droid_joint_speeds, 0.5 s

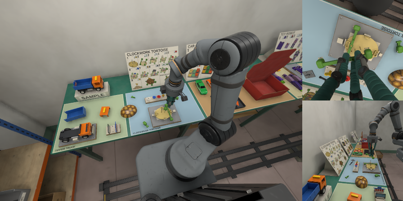R joints 65 -82 14 127 -12 45 -57, 395 -64 135, 0 0 -100, -88 47 -1, 16. Torso joints 743. Base. Head -13 54. Camera 11 152 767, 57 -14 -81, -23 -97 0

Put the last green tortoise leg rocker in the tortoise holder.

[-0.21, -0.17, -0.03, 0.10, 0.03, -0.08, -1.09, 0.92, 0.000, 0.000, 0.000, 0.000, 0.00, 0.00]
